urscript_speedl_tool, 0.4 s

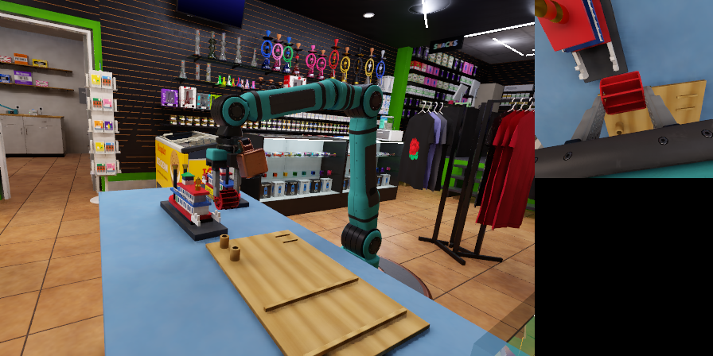R -103 206 750, 1 100 0, 82 0 57, 53. Camera 344, 2 21 98, 100 -7 0

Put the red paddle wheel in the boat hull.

speedl(in_tool([0.053, -0.062, 0.033, -0.01, -0.02, -0.04]), a=5)
rq_move(157)
